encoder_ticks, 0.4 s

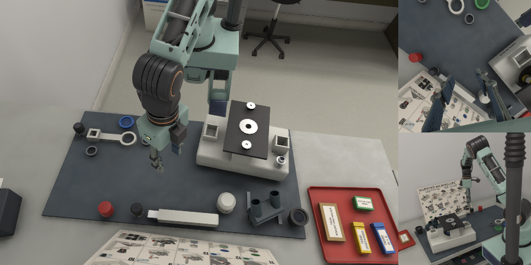R joints -23 33 -36 92 22 62 104, 551 -21 181, 0 0 -100, -84 54 1, 54. Torso joints 358. Base. Camera 862 56 767, -56 -1 -83, -9 99 5
1783,2429,1636,3092,2296,2756,3230,54,358,0,0,2048

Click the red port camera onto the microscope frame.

1923,2573,1623,2904,2367,2816,3306,54,358,0,0,2048
